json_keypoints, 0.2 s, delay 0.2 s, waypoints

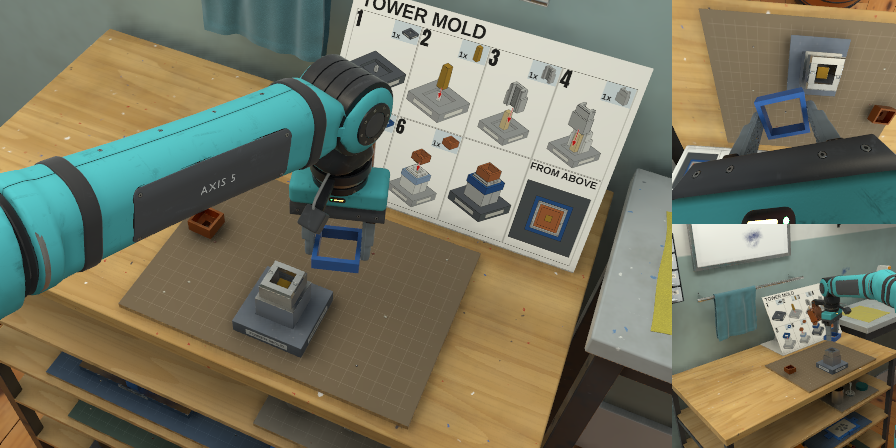R 618 -193 931, -2 -3 -100, -32 95 -2, 59. Camera 61 -431 1679, 60 26 -76, 44 -90 4
{"arm": {"points": [620.5, -189.8, 1050.7, 630.6, -230.6, 931.6, 605.3, -156.2, 930.0]}}

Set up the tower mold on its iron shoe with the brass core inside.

{"arm": {"points": [583.1, -147.9, 1055.4, 582.1, -187.4, 936.9, 575.2, -118.8, 934.2]}}
